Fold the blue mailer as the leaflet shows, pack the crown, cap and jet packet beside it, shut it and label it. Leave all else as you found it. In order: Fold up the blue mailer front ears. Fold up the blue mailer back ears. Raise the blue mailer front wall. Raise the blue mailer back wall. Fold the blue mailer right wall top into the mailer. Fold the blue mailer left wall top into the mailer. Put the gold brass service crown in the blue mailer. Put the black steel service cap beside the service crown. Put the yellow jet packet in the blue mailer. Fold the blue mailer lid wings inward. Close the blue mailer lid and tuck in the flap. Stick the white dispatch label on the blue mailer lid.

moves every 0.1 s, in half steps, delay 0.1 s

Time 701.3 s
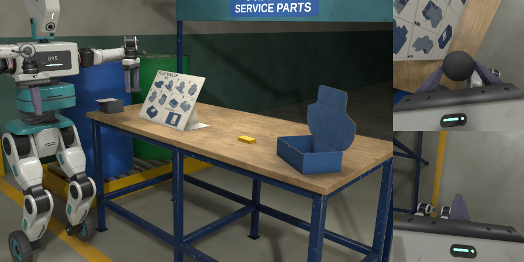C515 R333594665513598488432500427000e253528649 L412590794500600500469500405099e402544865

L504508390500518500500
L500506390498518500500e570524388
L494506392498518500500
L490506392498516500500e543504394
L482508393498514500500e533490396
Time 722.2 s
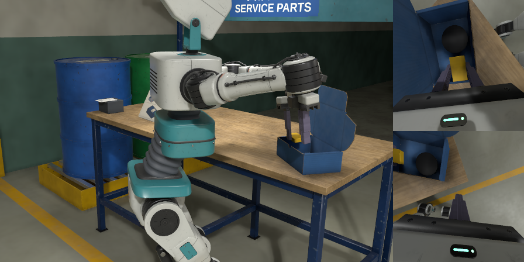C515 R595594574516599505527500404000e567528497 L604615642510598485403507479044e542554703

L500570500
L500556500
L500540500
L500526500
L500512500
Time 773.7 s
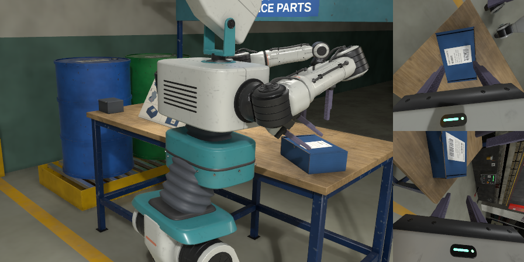C515 R605592580579557520559419497067e608516531 L617588630502600500403502475090e542534632

R498464468e487444473
R499488488
hold
R500500502
hold
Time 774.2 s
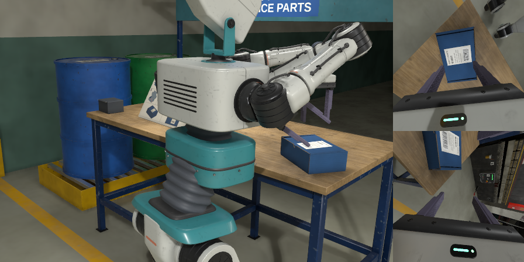C515 R605586574579558520559419497090e607509528 L618588630502600500403502475090e542534632

hold
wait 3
R498500500
hold
hold
R500500498
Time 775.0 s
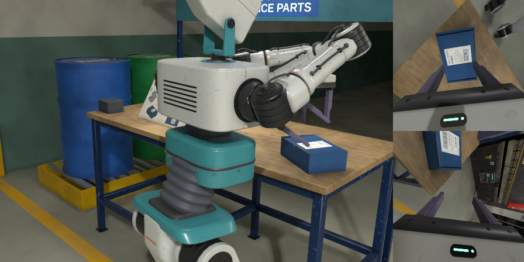C515 R604586574579557520559419497090e607509528 L617588630502600500403502475090e542534632

hold
hold
hold
hold
hold
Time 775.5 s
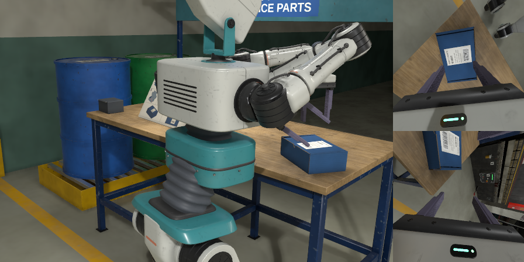C515 R604586574579557520559419497090e607509528 L617588630502600500403502475090e542534632

hold
hold
hold
hold
hold
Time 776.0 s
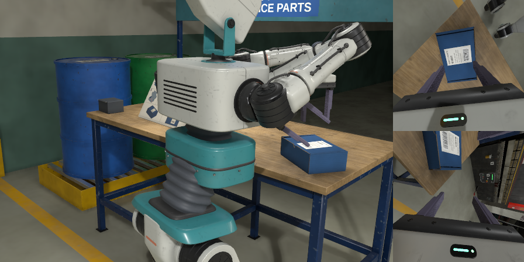C515 R604586574579557520559419497090e607509528 L617588630502600500403502475090e542534632

done
